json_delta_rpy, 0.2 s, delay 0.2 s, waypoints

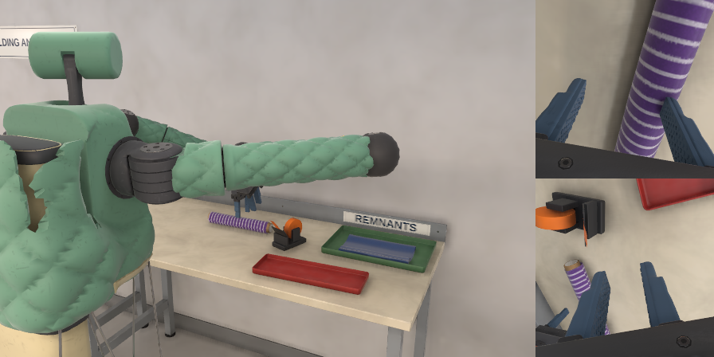R 619 -191 222, 39 1 -92, -92 -2 -39, 30. L 907 47 57, -1 0 -100, -100 -2 1, 70. Base. Camera -793 -1036 799, 84 47 -28, 49 -87 -1

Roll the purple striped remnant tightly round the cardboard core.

{"right": {"position": {"x": 0.1, "y": 0.1, "z": -1.1}, "rotation": {"roll": 0.0, "pitch": 0.7, "yaw": 0.0}}, "left": {"position": {"x": 28.1, "y": 6.2, "z": 2.9}, "rotation": {"roll": 0.1, "pitch": -0.1, "yaw": 0.0}}, "base": {"forward": 0.1, "left": -0.4, "turn_left": 0.0}}
